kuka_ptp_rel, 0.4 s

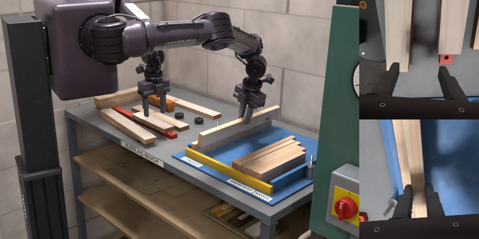R joints 92 6 -120 49 -61 31 -55, 616 -59 101, -5 20 -98, 24 -95 -21, 19. L joints 100 38 -115 127 -70 -5 93, 343 126 118, 0 -1 -100, 99 12 0, 59. Torso joints 816. Base. Camera -282 -1319 685, 42 83 -36, 89 -45 -1

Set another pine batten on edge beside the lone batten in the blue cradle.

R: PTP_REL {A1 -4.19, A2 0.19, A3 -0.33, A4 -2.53, A5 3.56, A6 0.17, A7 -1.17}
R: GRIP(12.7)
L: PTP_REL {A1 1.65, A2 19.33, A3 -8.76, A4 8.90, A5 1.35, A6 -7.86, A7 -12.52}
